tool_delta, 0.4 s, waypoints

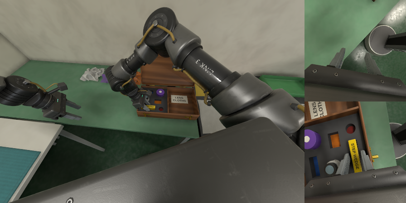R -28 544 333, 45 89 -3, -7 0 -100, 32. L -365 440 237, 31 94 14, 42 0 -91, 56. Base. Camera 613, 0 83 56, 100 0 0

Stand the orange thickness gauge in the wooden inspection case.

R506500479500500500500
